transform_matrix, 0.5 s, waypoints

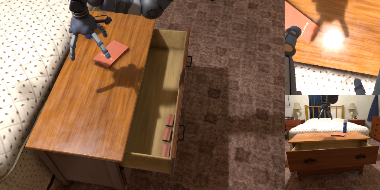R 318 305 394, 0 0 -100, 0 100 0, 150, tips 0 -86 147, 114 0 129, 0 86 147, -114 0 129. Base. Camera -436 750 1158, 44 -42 -80, -74 -68 -5
matrix: -1.000 0.000 0.000 0.318 0.000 1.000 0.002 0.305 0.000 0.002 -1.000 0.394; gripper: 0.150; thumb: 0.000 -0.086 0.147; index: 0.114 0.000 0.129; middle: 0.000 0.086 0.147; ring: -0.114 0.000 0.129
base: 0.000 0.000 0.000

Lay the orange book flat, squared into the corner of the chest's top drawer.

matrix: -1.000 -0.001 0.001 0.317 -0.001 1.000 0.001 0.305 -0.001 0.001 -1.000 0.394
base: 0.011 0.000 -0.046
